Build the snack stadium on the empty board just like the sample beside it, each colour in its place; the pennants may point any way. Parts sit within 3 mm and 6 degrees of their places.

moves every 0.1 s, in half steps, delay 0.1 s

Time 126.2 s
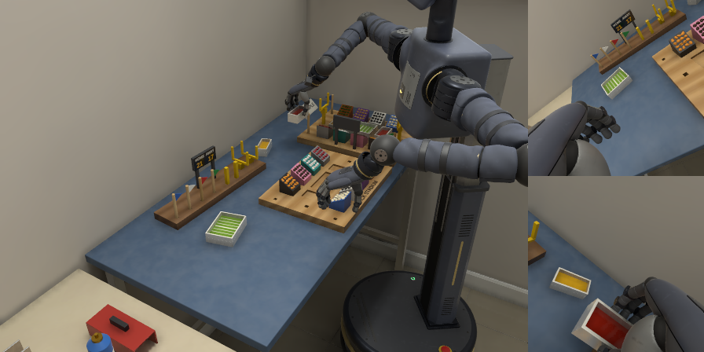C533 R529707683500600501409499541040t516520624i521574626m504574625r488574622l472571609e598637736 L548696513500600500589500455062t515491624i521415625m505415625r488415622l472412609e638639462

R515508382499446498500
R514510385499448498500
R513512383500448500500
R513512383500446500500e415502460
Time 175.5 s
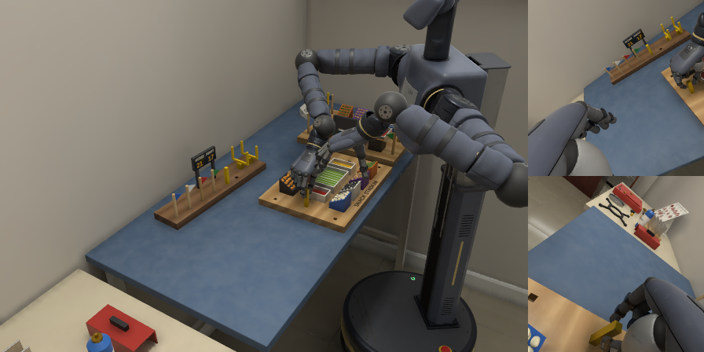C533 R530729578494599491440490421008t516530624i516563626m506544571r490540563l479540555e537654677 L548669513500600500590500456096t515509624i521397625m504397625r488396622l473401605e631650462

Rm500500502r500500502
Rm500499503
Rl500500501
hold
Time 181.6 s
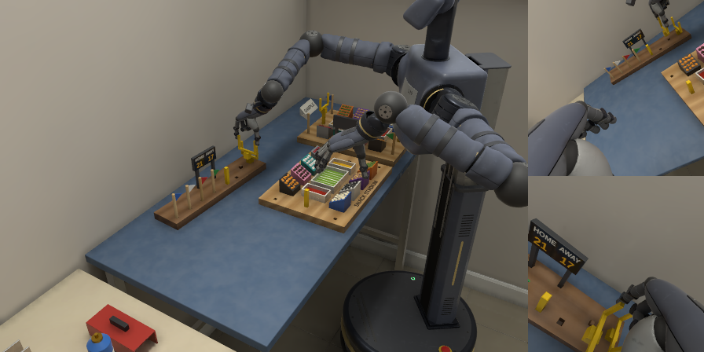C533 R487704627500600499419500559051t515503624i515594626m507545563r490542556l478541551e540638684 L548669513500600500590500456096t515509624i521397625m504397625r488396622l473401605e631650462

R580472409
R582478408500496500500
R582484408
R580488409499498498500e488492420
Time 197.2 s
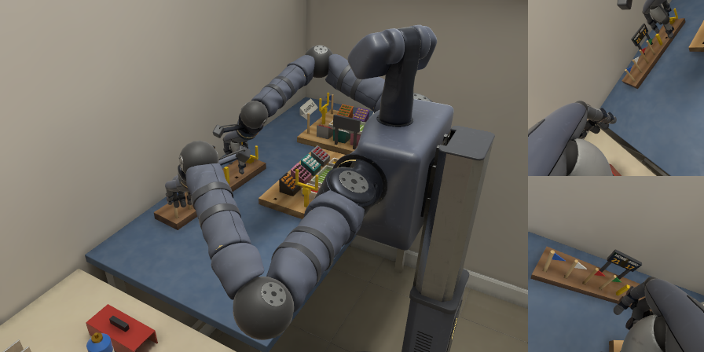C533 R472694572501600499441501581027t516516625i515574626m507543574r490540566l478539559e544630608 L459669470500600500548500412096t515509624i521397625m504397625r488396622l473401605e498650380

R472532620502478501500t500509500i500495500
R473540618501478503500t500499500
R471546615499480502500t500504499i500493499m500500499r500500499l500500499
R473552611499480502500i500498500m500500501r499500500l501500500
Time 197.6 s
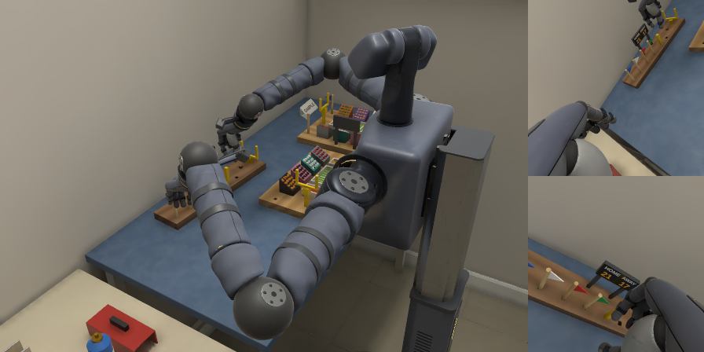C533 R466702598501600499429501570020t515521625i515568625m507543574r490540566l478539559e555638617 L459669470500600500548500412096t515509624i521397625m504397625r488396622l473401605e498650380

R476560597501482503500t500505499i500497499m499500500r500501500
R480564580501486503500t500508499i501495499m500500499r500500498l500501499
R488560551500492500500t500499500i499500500m500500501r501500500l500500501e499530502
R492552527500496500500t500502500i500497500m500500499l500500499e496524499
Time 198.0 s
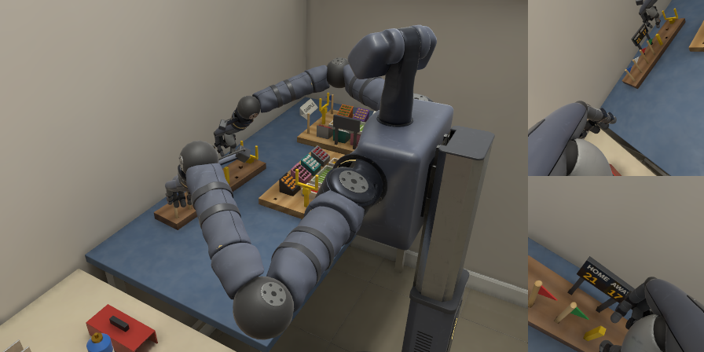C533 R462714615501600500422501562010t515528624i516563625m506543573r490540565l479539559e558646620 L459669470500600500548500412096t515509624i521397625m504397625r488396622l473401605e498650380

R495532509t499499501i499504501m500500501r500500501l500500501e494518498
Re498508499
Rl500500501
Ri500502500
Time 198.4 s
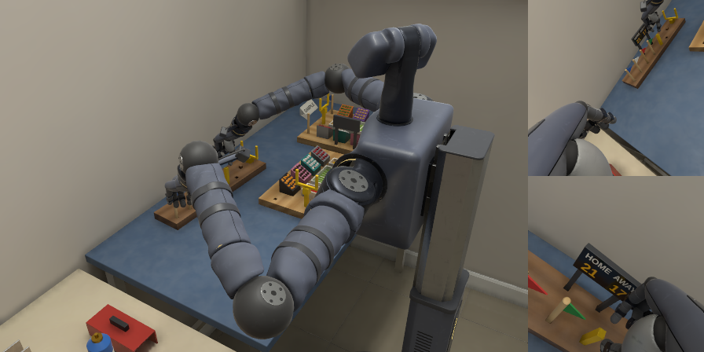C533 R462719618500600500421501561013t515527624i515565626m506543574r490540566l478539559e557648620 L459669470500600500548500412096t515509624i521397625m504397625r488396622l473401605e498649380

hold
hold
R501514498
R499526497499502502500
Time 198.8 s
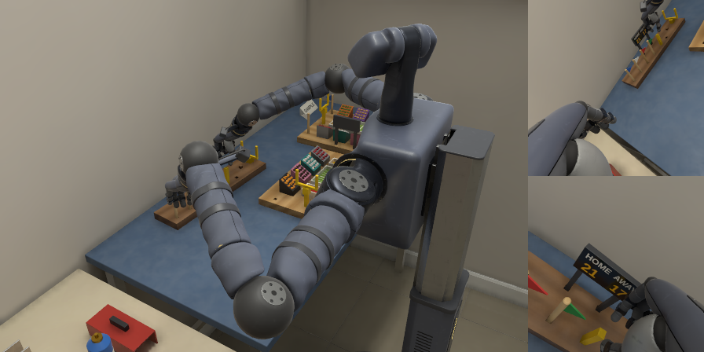C533 R462721617500600500421500561013t515527625i515567625m506543574r490540566l479539560e557649620 L459669470500600500548500412096t515509624i521397625m504397625r488396622l473401605e498649380

R501532498
R500530500
R500524500
R500516500
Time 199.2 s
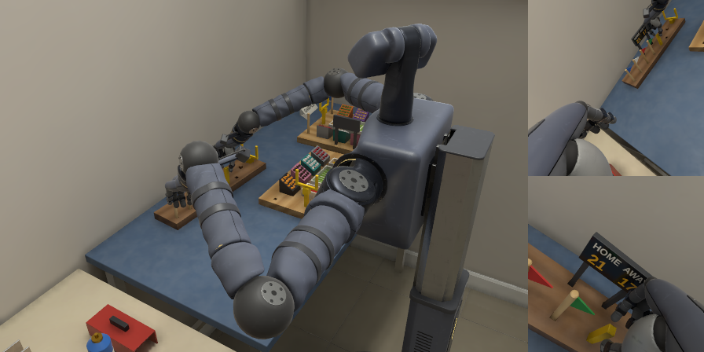C533 R461727617500600499422500562013t515527625i515567625m506543574r490540566l479539560e556653619 L459669470500600500548500412096t515509624i521397625m504397625r488396622l473401605e498649380

R500508500
R500502500
hold
Rt500505500i500496500
Rt500506500i500495500
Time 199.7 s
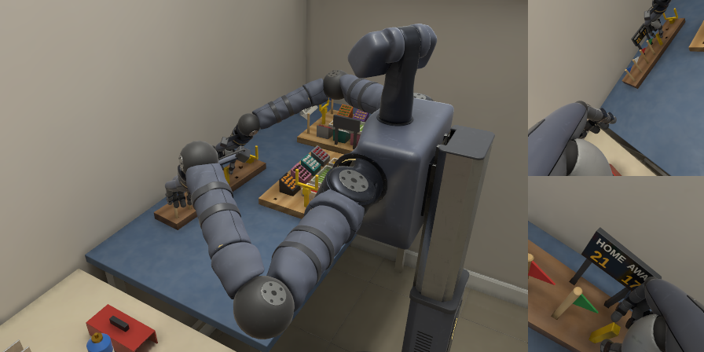C533 R461728617500600500421500562010t515529625i515565626m506543574r490540566l479539560e556653619 L459669470500600500548500412096t515509624i521397625m504397625r488396622l473401605e498649380

Rt500506500i500495500
Rt500505500i500495500
Rt500505500i500495500
Rt500505500i500495500
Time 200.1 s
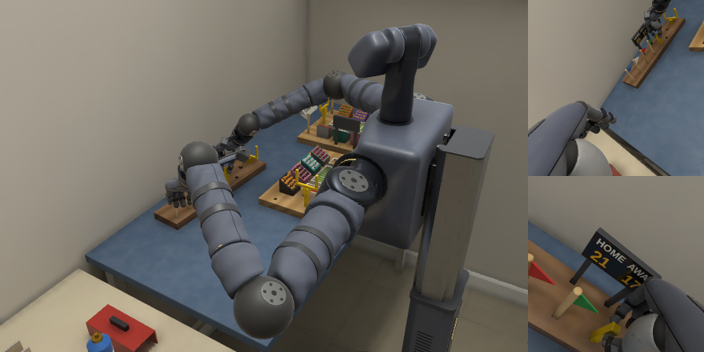C533 R461728617500600500421500562002t515535625i516560626m506543574r490540566l479539560e556653619 L459669470500600500548500412096t515509624i521397625m504397625r488396622l473401605e498649380

Rt500501500
Rt501505498i501494498l500500499
Rt501511496i502489496m500500497r500500497l501500497
Rt502516494i503486494
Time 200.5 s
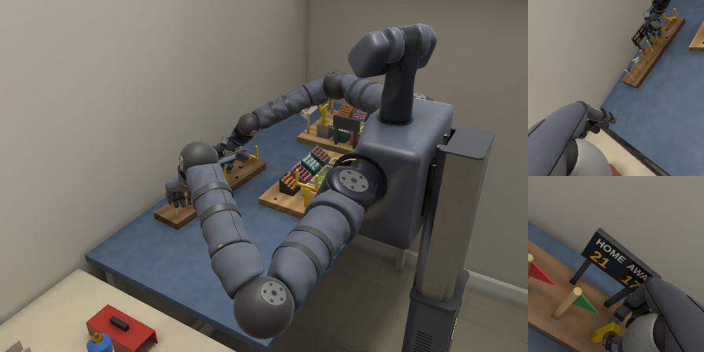C533 R461728617500600500422500562000t515535624i516558625m506543573r490540564l479539558e556653619 L459669470500600500548500412096t515509624i521397625m504397625r488396622l473401605e498649380

Ri502487495m500500497r500500497
Ri502486495m500500497r500500497l501500497
Rm500500497r500500497
Rm500500497
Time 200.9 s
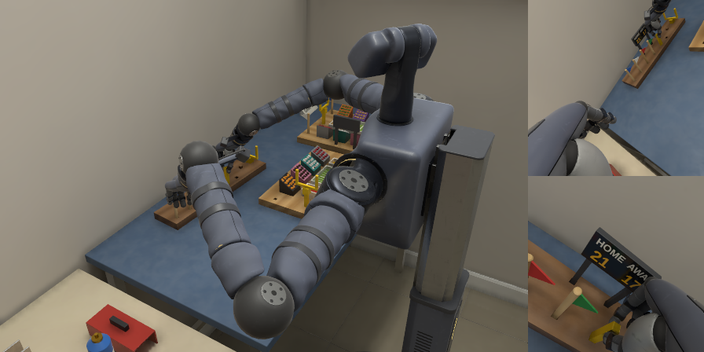C533 R461728617500600500422500562000t515536624i516558625m507544570r490540561l479539555e556653619 L459669470500600500548500412096t515509624i521397625m504397625r488396622l473401605e498649380

Rm500500497r500500497l500500498
hold
Rm500500497r500501497l500501498
R500496500
R500476500m500500497l500501499e501480503 Le500502500
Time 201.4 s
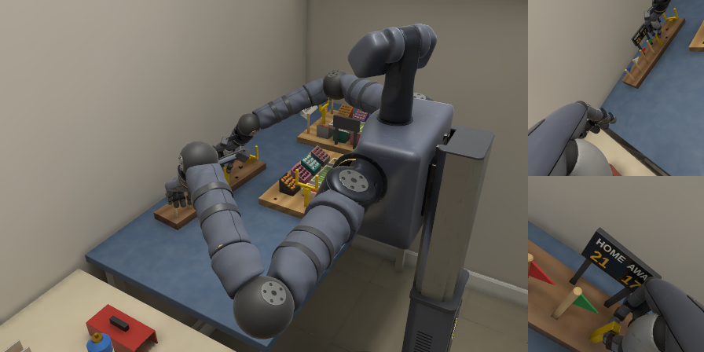C533 R461727617500600500421500562000t515536624i516558625m507544566r491540558l479540552e556653619 L459669470500600500548500412096t515509624i521397625m504397625r488396622l473401605e498649380

R502450501m500501498r499501499l500501499
R506432500500502500500
R516426504500506500500
R552434514501520498500m500501499r500501499l500501499
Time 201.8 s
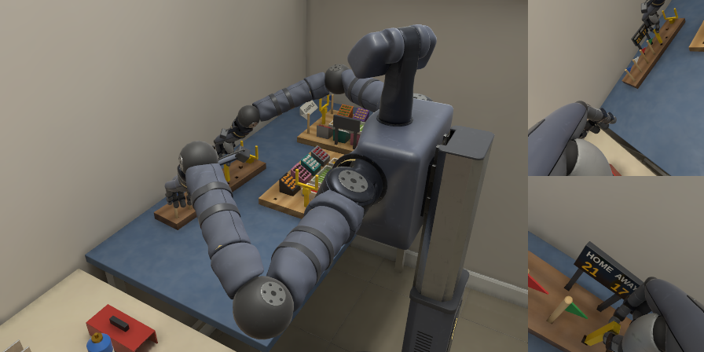C533 R462716617499600500422500563000t515537624i516558626m507545564r490541557l479541552e559646621 L459669470500600500548500412096t515509624i521397625m504397625r488396622l473401605e498649380

R590448526501534498500e565466527
R613464534500540500500e581468529
R621476537500544500500
R621484535498546499500
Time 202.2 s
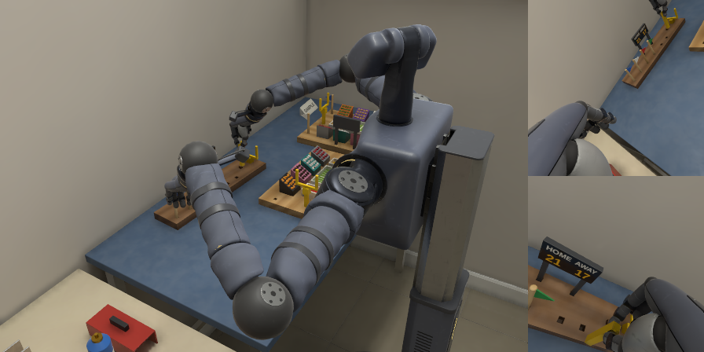C533 R486706624499600500444499583000t515537624i516558626m507546563r490542556l478542551e576640627 L459669470500600500548500412096t515509624i521397625m504397625r488396622l473401605e498650380

R619488534499544497500
R621492535501544498500
R621494535501546498500e586502508
R623498536499546497500e589502502
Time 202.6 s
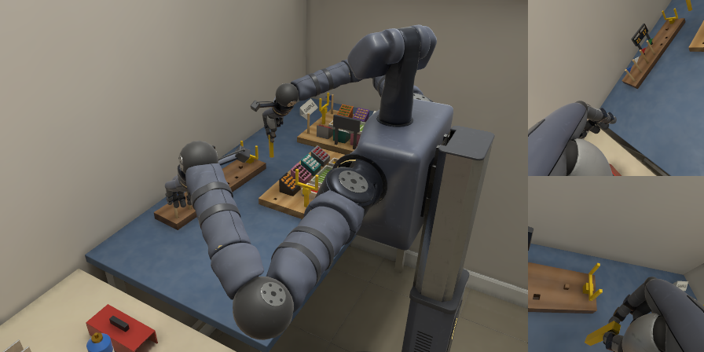C533 R512703632499600500475499597000t515537624i516558626m507546563r490542556l478542551e595641630 L459669470500600500548500412096t515509624i521397625m504397625r488396622l473401605e498650380

R623500536499546497500
R621502535499546497500
R621506535501546498500
R623510536501546498500
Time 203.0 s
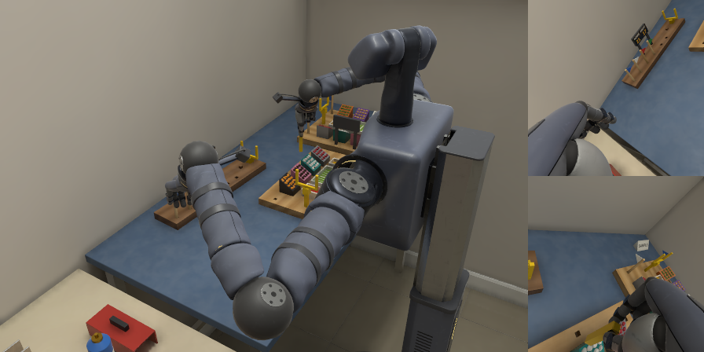C533 R538703639499600500509500600000t515537624i516558626m507546563r490542556l478542551e615644628 L459669470500600500548500412096t515509624i521397625m504397625r488396622l473401605e498650380

R623512536499546497500
R621516537498544499500
R615524535500542500500
R602536528501538498500
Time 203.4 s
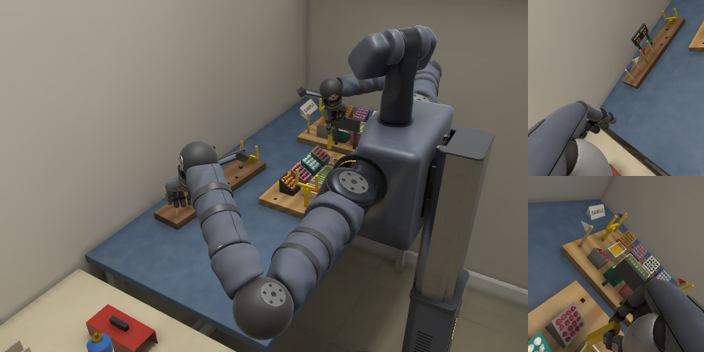C533 R562706646499600500538501593000t515537624i516558626m507546563r490542556l478542551e635650621 L459669470500600500548500412096t515509624i521397625m504397625r488396622l473401605e498650380

R581548523501530498500
R544556514501518498500
R513554505
R500534500
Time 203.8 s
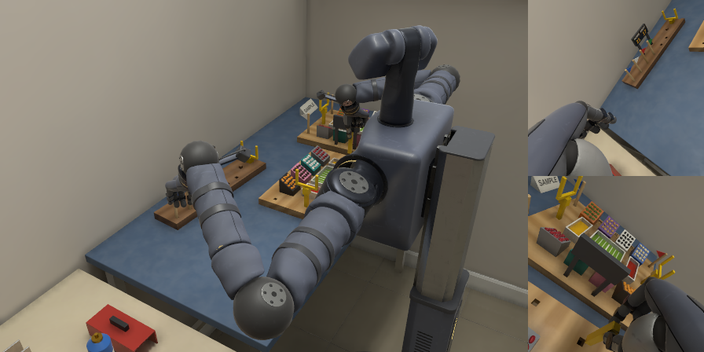C533 R576718650500600500554500584000t515537624i516558626m507546563r490542556l478542551e640651618 L459669470500600500548500412096t515509624i521397625m504397625r488396622l473401605e498650380

hold
hold
hold
hold
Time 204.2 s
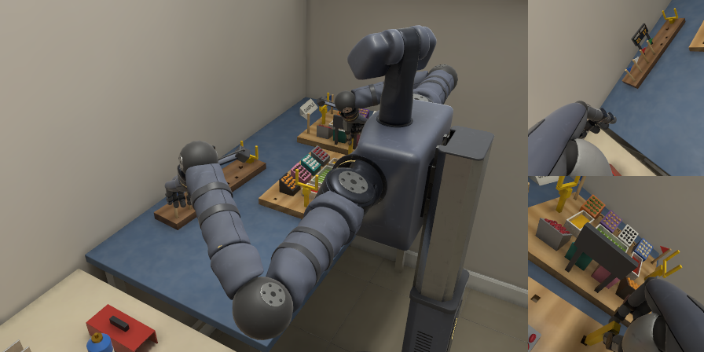C533 R576720650500600500554500584000t515537624i516558626m507546563r490542556l478542551e640651619 L459669470500600500548500412096t515509624i521397625m504397625r488396622l473401605e498650380

hold
R498504499503502499500
R496510499505502498500
R496512499506502496500
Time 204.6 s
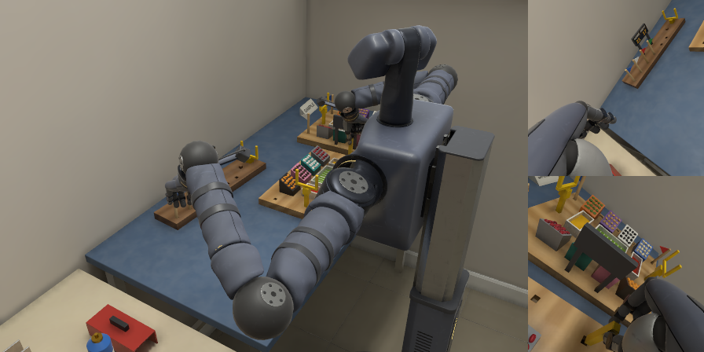C533 R576721650501600502555498584000t515537624i516558626m507546563r490542556l478542551e638651619 L459669470500600500548500412096t515509624i521397625m504397625r488396622l473401605e498650380

R498510499506504496500
R501506498
hold
hold
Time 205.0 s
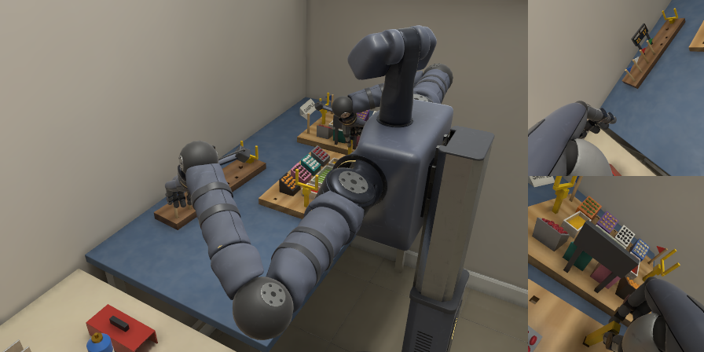C533 R575722650503600504556495582000t515537624i516558626m507546563r490542556l478542551e636651621 L459669470500600500548500412096t515509624i521397625m504397625r488396622l473401605e498650380

R500500500
R500504500
R500506500500502500500
R500506500
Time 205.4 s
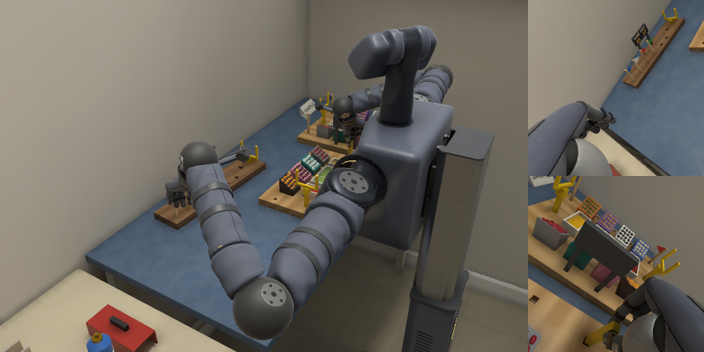C533 R575723650503600504557495582000t515537624i516558626m507546563r490542556l478542551e636651621 L459669470500600500548500412096t515509624i521397625m504397625r488396622l473401605e498650380

R500508500
R502510501
R502510501
R500510500
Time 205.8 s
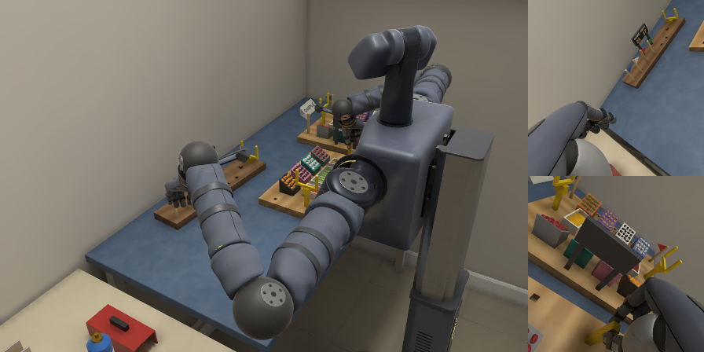C533 R576725650503600504557495582000t515537624i516558626m507546563r490542556l478542551e635651621 L459669470500600500548500412096t515509624i521397625m504397625r488396622l473401605e498650380

R501510498
R501512498
R500512500
R500508500
